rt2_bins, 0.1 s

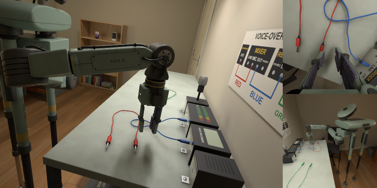R 622 -285 78, 0 -1 -100, 98 22 0, 32. Base. Camera 533 -769 381, 10 93 -36, 99 -5 14

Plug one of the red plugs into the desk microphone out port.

0 121 128 120 128 128 113 187 128 128 128
